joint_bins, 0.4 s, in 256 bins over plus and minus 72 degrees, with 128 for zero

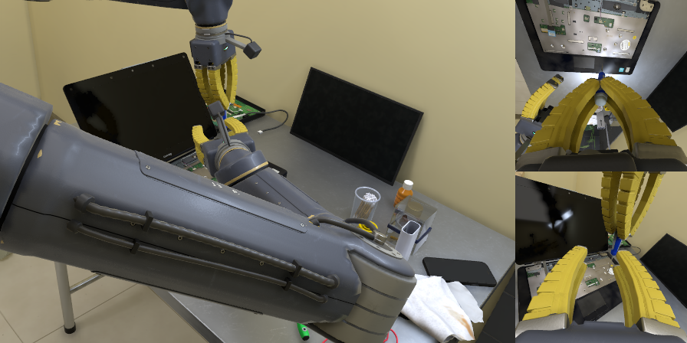R joints 59 36 -89 100 -49 -9 -76, 640 22 951, 50 85 -17, 86 -46 21, 47. L joints 80 22 -82 81 -132 98 -42, 695 63 983, 13 -14 -98, 94 33 8, 0. Camera 18 -612 1428, 65 53 -54, 68 -72 11

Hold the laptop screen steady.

127 123 114 158 183 64 97 107 132 128 123 113 134 127 101 1
